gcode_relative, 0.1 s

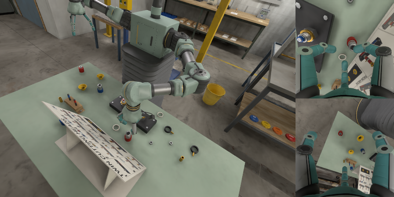R 345 -349 310, 0 0 -100, 0 100 0, 142, tips 0 -82 147, 71 41 147, -71 41 147. L 555 291 87, -1 -1 -100, 61 79 -1, 47, tips 0 32 132, 27 -16 132, -27 -16 133. Base. Camera 863 527 685, -62 -34 -71, -60 79 13

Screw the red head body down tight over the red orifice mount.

T1 G91 G1 X0.4 Y-0.2 Z-0.2
T2 G91 G1 X5.5 Y0.8 Z-3.9 A-0.1 B-0.1 C1.3 S47.2
